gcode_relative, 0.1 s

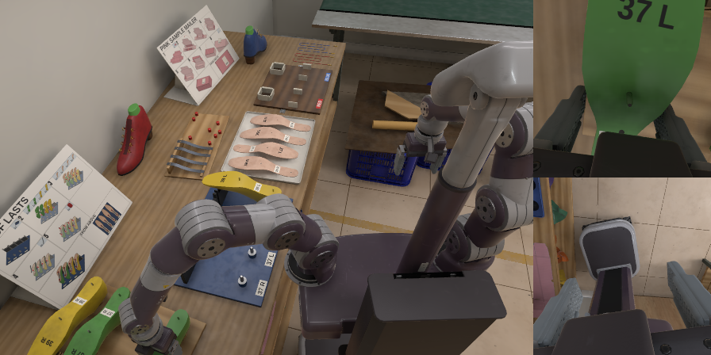R 321 -135 1111, 0 0 -100, 0 -100 0, 94. L -106 571 934, 0 0 -100, 37 93 0, 75. Base. Camera -433 267 1946, 66 3 -75, -1 -100 -4

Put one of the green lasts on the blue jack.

T2 G91 G1 X0.0 Y0.0 Z0.0 A-0.1 B0.0 C-0.3 S29.3
